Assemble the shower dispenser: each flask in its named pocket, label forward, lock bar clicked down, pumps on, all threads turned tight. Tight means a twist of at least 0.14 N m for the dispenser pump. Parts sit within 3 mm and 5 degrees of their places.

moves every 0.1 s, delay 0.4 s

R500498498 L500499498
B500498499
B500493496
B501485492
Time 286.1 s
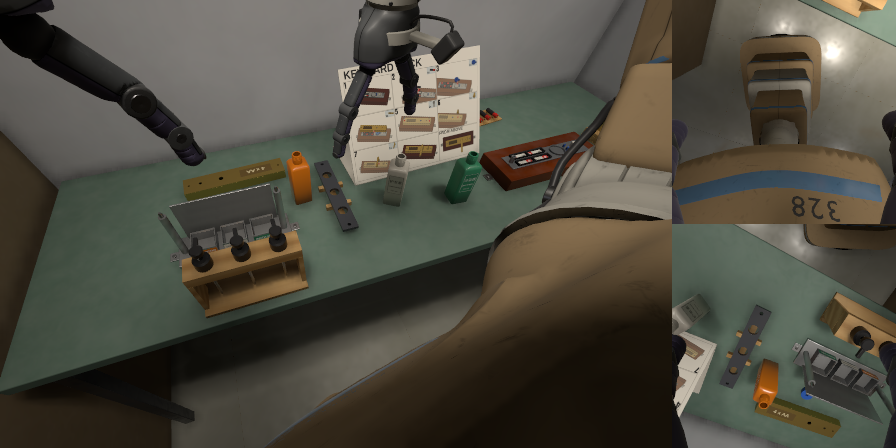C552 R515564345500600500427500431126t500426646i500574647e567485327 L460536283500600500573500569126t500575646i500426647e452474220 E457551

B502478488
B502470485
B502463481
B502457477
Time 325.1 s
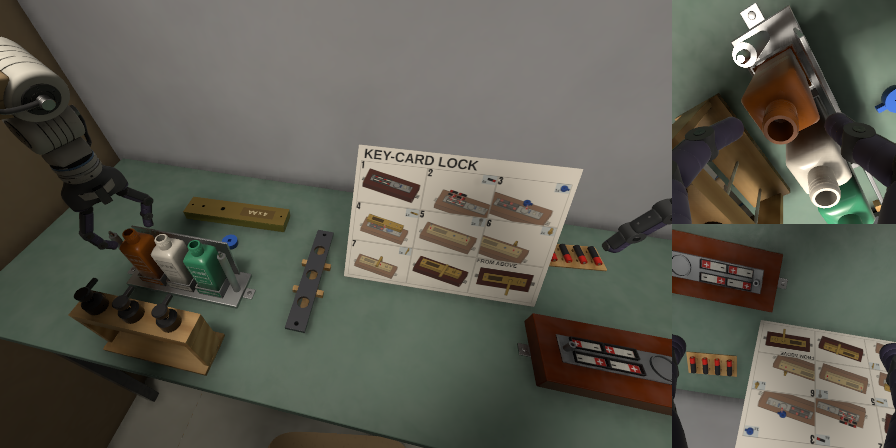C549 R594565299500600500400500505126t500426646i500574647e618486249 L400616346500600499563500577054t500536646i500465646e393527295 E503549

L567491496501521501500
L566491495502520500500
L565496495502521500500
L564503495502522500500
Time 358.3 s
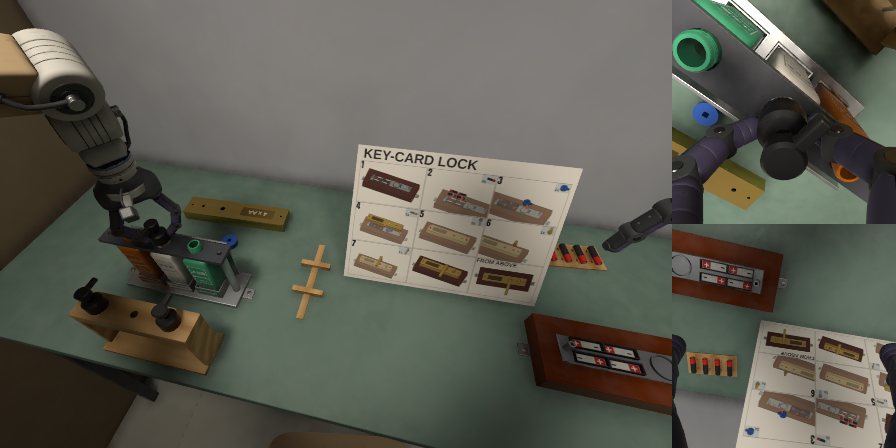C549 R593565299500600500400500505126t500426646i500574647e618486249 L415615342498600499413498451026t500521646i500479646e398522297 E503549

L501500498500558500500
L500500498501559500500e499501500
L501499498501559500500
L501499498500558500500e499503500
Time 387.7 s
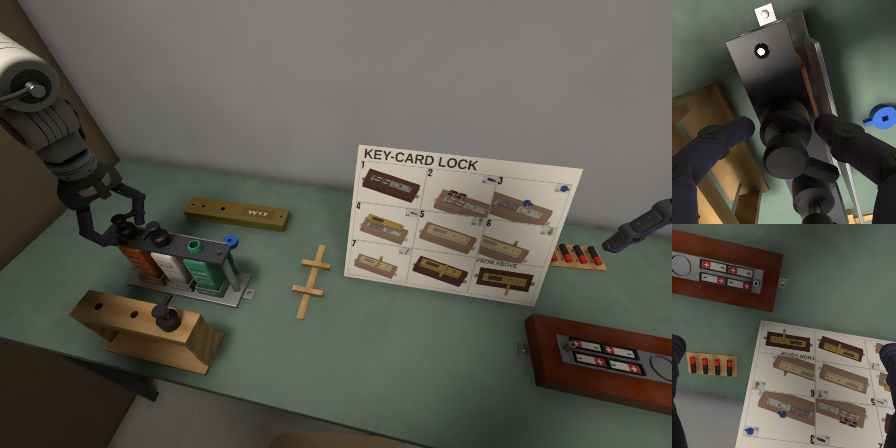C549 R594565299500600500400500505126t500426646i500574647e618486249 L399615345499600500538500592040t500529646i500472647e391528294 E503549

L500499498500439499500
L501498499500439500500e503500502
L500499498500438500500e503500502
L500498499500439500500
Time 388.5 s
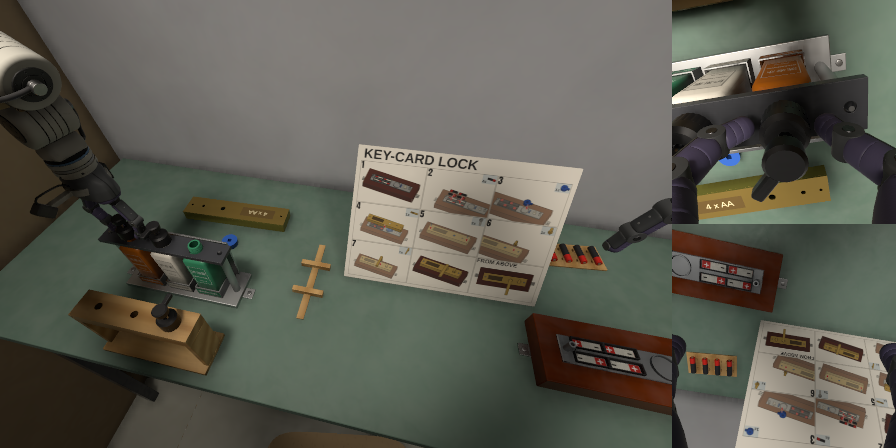C549 R594565299500600500400500505126t500426646i500574647e618486249 L399615345500600500403500523040t500529646i500472647e392529295 E503549

L501498498501439500500e502498501
L500499498500438500500
L500498499500439500500e503499502
L500499498500439500500
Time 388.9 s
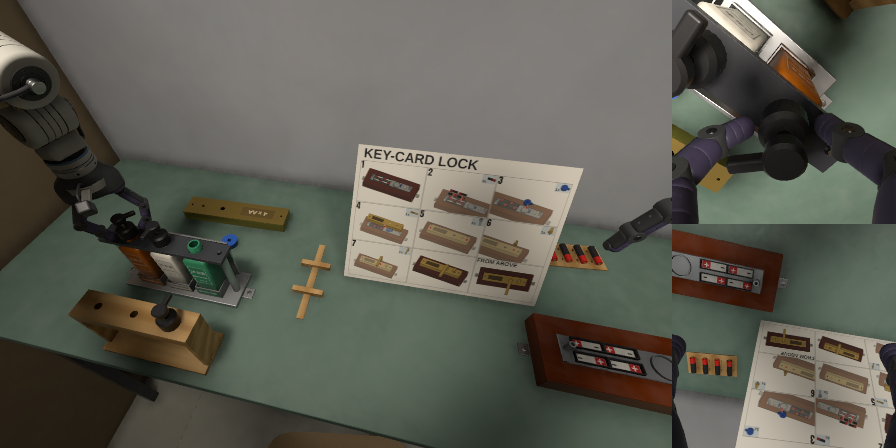C549 R594565299500600500400500505126t500426646i500574647e618486249 L399615346500600500420500441040t500529646i500472647e391529295 E503549

L501498499500439500500e502498501
L500499498500442500500
L500498498500464500500
L500499498500486500500
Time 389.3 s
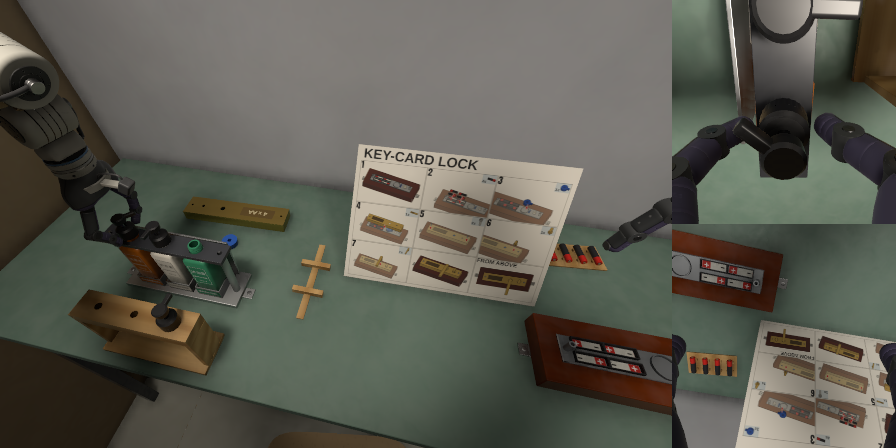C549 R594565299500600500400500505126t500426646i500574647e618486249 L399615346500600500494500400040t500529646i500472647e391529295 E503549

hold
hold
Lt500495500i500506500
hold
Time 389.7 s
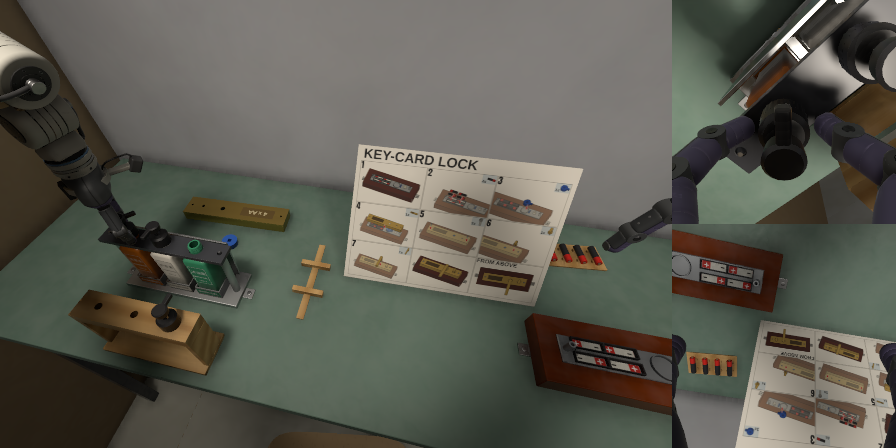C549 R594565299500600500400500505126t500426646i500574647e618486249 L399615346500600500562500422040t500529646i500472647e391529295 E503549

Lt500495500i500506500
Lt500495500i500506500
Lt500495499i500508498
Lt500487495i500521492
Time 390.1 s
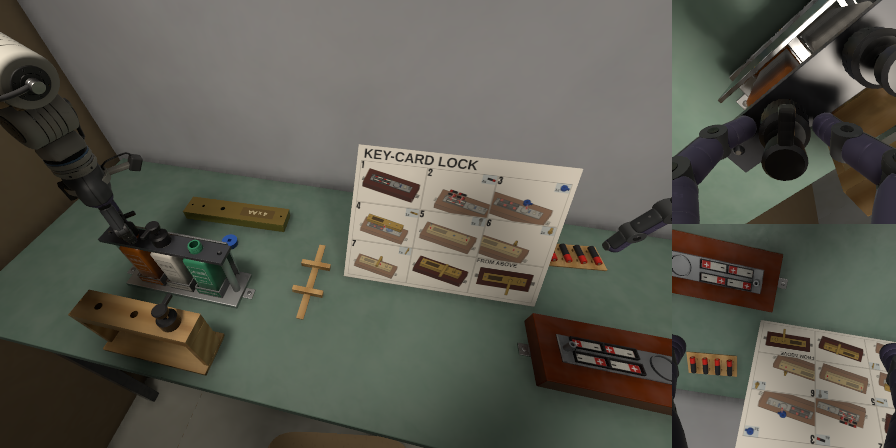C549 R594565299500600500400500505126t500426646i500574647e618486249 L399615346500600500564500423034t500526646i500475647e391529295 E503549

Lt500479491i500532484
Lt500477490i500534483
L500498498500504500500t500476490i500535483
L501498498500524500500
L501499498500546500500
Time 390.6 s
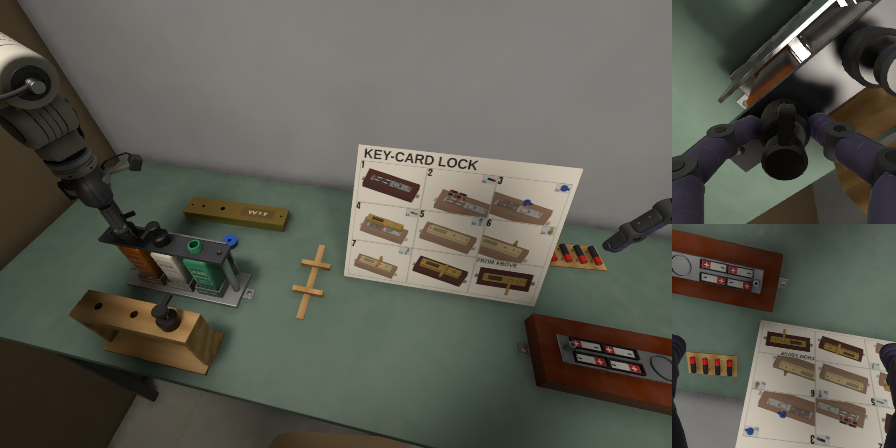C549 R594565299500600500400500505126t500426646i500574647e618486249 L399615346500600500564500423028t500523646i500479647e391529295 E503549

L501499498501559500500
L500499498501562500500e504491501
L500498498500561500500
L500498499500561500500
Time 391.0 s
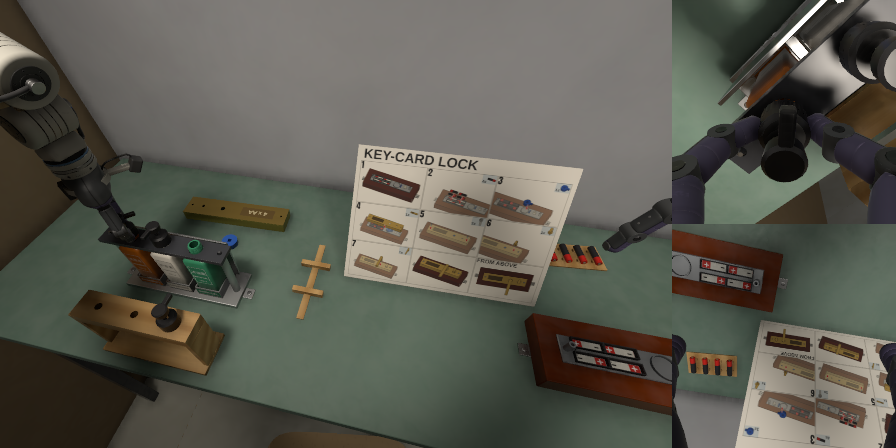C549 R594565299500600500400500505126t500426646i500574647e618486249 L399615346500600500554500416026t500522646i500479646e391529295 E503549

L501498499500562500500e505499503
L500498498500561500500
L500499498500561500500e502503502
L500499498500560500500
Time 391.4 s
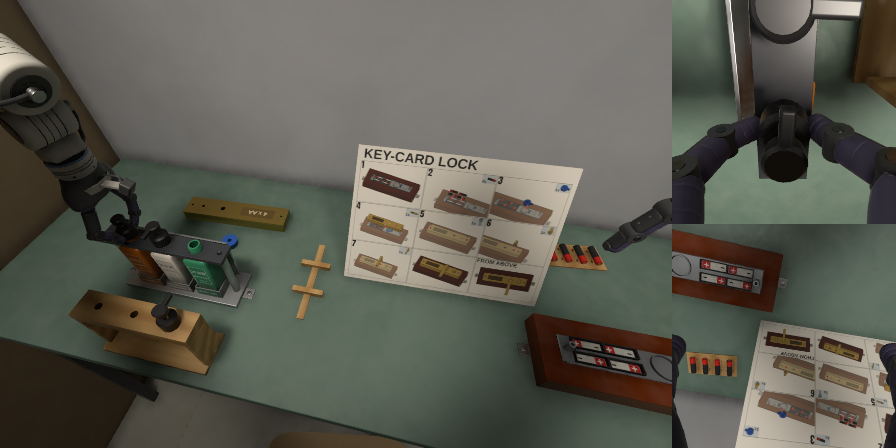C549 R594565299500600500400500505126t500426646i500574647e618486249 L399615346500600500473500404026t500522646i500479646e392526294 E503549

L501498498500561500500e502504502
L501498499501561500500
L500499499501561500500e501502501
L500498498500561500500
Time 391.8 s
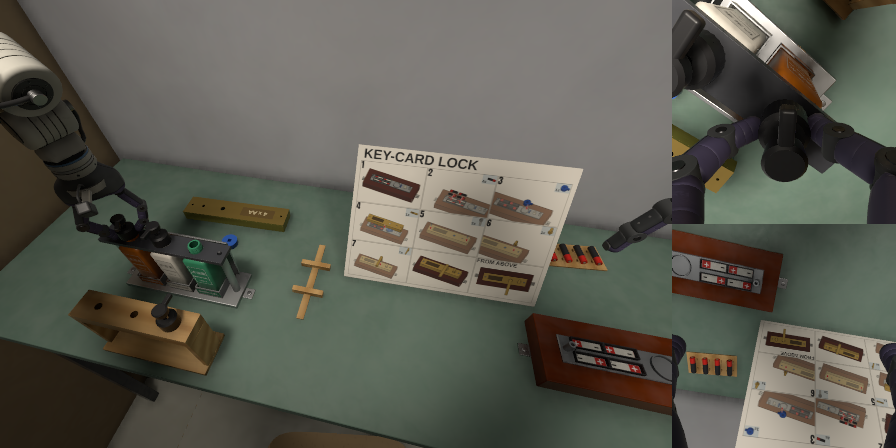C549 R594565299500600500400500505126t500426646i500574647e618486249 L399615346500600500409500459026t500522646i500479646e392525295 E503549

L500499498500561501500e504502503
L501498499500562501500
L500498498500562500500e502503502
L500498498500562500500
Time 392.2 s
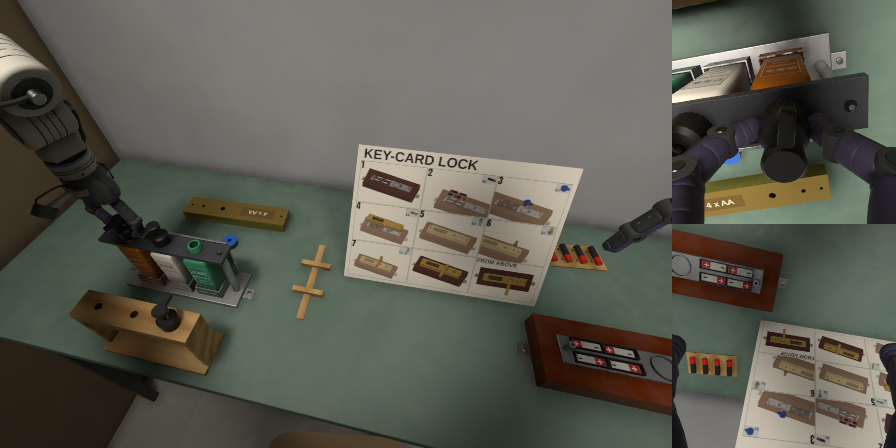C549 R594565299500600500400500505126t500426646i500574647e618486249 L399615346500600500410500543026t500522646i500479646e392525294 E503549

L500499498500560500500e501502501
L501498498501562500500e502503502
L500499498500562500500
L500499499500561500500e503501502
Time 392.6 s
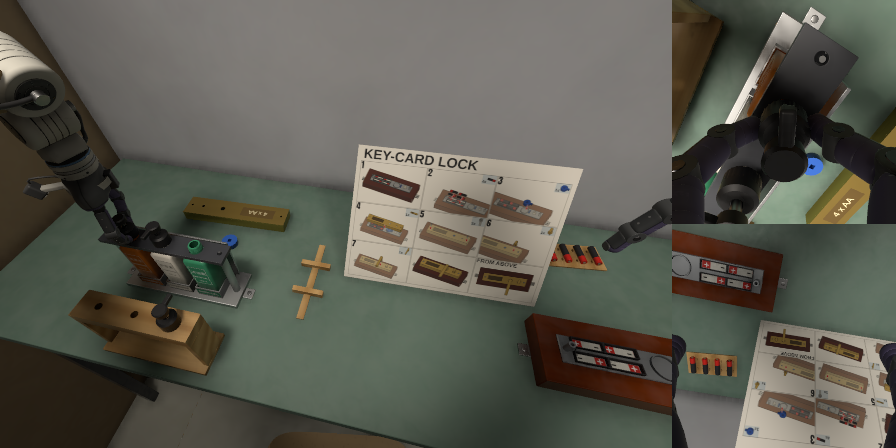C549 R594565299500600500400500505126t500426646i500574647e618486249 L399615346500600500475500597026t500522646i500479646e393525295 E503549

L501498499500562500500e501503501
L500498498500561500500
L500499498500562500500
L501498499500558500500
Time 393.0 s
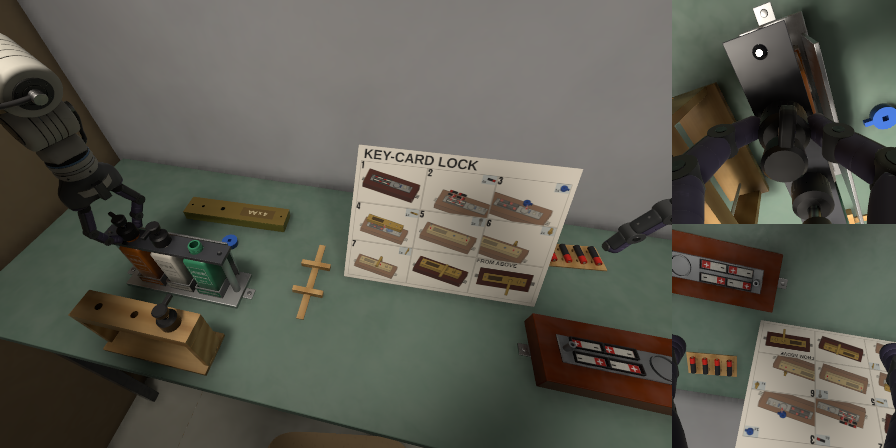C549 R594565299500600500400500505126t500426646i500574647e618486249 L399616345500600500557500582026t500522646i500479646e392525295 E503549

L501498499500537500500
hold
hold
hold
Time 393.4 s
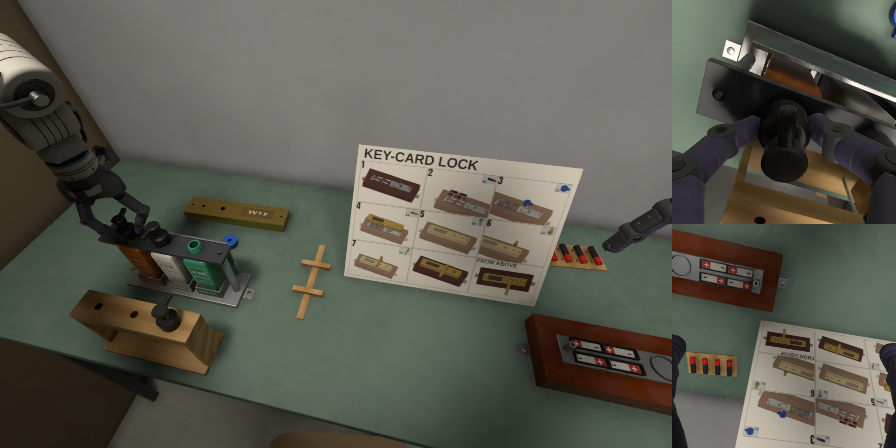C549 R594565299500600500400500505126t500426646i500574647e618486249 L399616346500600500600500509026t500522646i500479646e393524295 E503549

Lt500488496i500519494
Lt500499500i500501500
Lt500502500i500498500
Lt500504500i500497500
Lt500505499i500495499
